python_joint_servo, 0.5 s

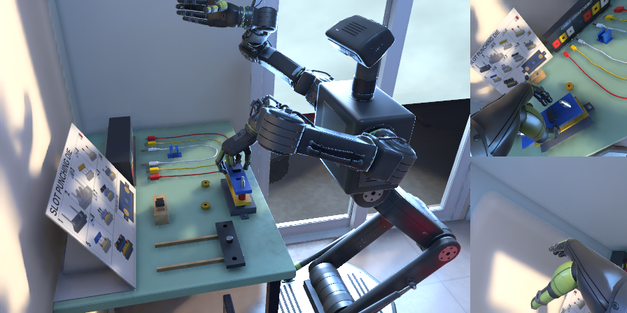R joints 116 52 -61 122 -144 89 -24, 468 -206 564, 85 51 17, 51 -86 2, 96, tips 15 -12 123, 21 106 124, 4 106 125, -13 107 122, -28 104 102. L joints 112 5 -100 115 73 -86 111, 378 -65 104, -2 2 -100, -100 1 2, 51, tips 15 -14 124, 24 -80 125, 6 -80 125, -10 -40 63, -22 -39 57. Torso joints 304. Camera 608 1001 815, -18 -83 -52, -98 21 0
right.servo_j([2.020, 0.914, -1.058, 2.134, -2.510, 1.547, -0.420])
right.gripper.move(0.096)
right.move_thumb(0.015, -0.012, 0.123)
right.move_index(0.021, 0.106, 0.124)
right.move_middle(0.004, 0.106, 0.125)
right.move_ring(-0.013, 0.107, 0.122)
right.move_little(-0.028, 0.104, 0.102)
left.servo_j([1.959, 0.083, -1.748, 2.007, 1.277, -1.505, 1.935])
left.gripper.move(0.051)
left.move_thumb(0.015, -0.014, 0.124)
left.move_index(0.024, -0.080, 0.125)
left.move_middle(0.006, -0.080, 0.125)
left.move_ring(-0.010, -0.040, 0.063)
left.move_little(-0.022, -0.039, 0.057)
torso.move(0.304)

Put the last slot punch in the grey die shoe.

right.servo_j([2.018, 0.914, -1.059, 2.138, -2.513, 1.547, -0.417])
left.servo_j([2.010, 0.172, -1.735, 2.019, 1.225, -1.466, 1.900])
left.gripper.move(0.050)
left.move_ring(-0.010, -0.040, 0.065)
left.move_little(-0.022, -0.039, 0.059)
torso.move(0.305)
